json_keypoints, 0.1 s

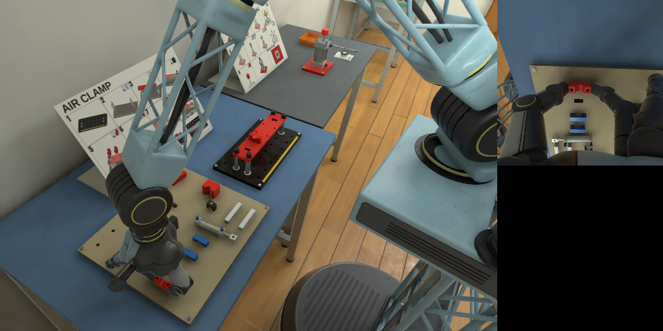R 432 513 889, 0 1 -100, 99 13 0, 34, tips 0 -31 175, 30 119 162, 0 27 178, -30 119 162. Camera 109 683 1547, 42 -60 -68, -79 -61 5
{"arm": {"points": [432.8, 512.7, 1009.5, 405.5, 509.9, 889.5, 459.2, 517.0, 889.4], "thumb": [0.0, -30.6, 175.3], "index": [30.3, 118.6, 161.9], "middle": [0.0, 26.8, 177.5], "ring": [-30.3, 118.8, 162.0]}}

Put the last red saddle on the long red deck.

{"arm": {"points": [435.2, 502.6, 1032.6, 415.5, 500.8, 912.7, 454.3, 505.9, 912.6], "thumb": [0.0, -15.3, 170.9], "index": [30.3, 110.6, 168.0], "middle": [0.0, 4.2, 170.1], "ring": [-30.3, 110.7, 168.0]}}
